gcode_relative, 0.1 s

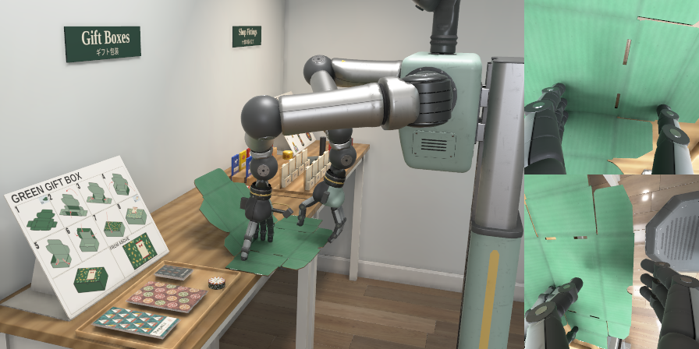R 359 -41 826, 27 -1 -96, -96 3 -27, 85, tips 0 -53 145, 23 50 146, 0 50 146, -23 50 147. L 509 86 798, 11 -3 -99, 1 100 -3, 126, tips 0 77 144, 23 -74 147, 0 -74 147, -23 -74 146. Base. Camera -14 1545 1408, 32 -91 -25, -94 -33 2

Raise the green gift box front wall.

T1 G91 G1 X3.1 Y2.3 Z-9.3 A-0.2 B-0.3 C-0.1 S85.2
T2 G91 G1 X0.0 Y0.9 Z-0.1 A0.0 B0.0 C0.0 S117.8
